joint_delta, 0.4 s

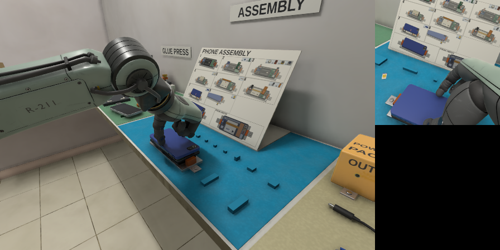R joints -9 -9 107 25 -64 -4, 483 184 55, -10 36 -93, 96 28 0, 31, tips 20 23 149, 20 93 150, 8 54 76, -13 52 68. Torso joints 782. Camera 374 -263 301, 29 86 -43, 94 -34 -4

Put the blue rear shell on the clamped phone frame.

R504498489508513496485t501517497i502484497m500499500r500499500
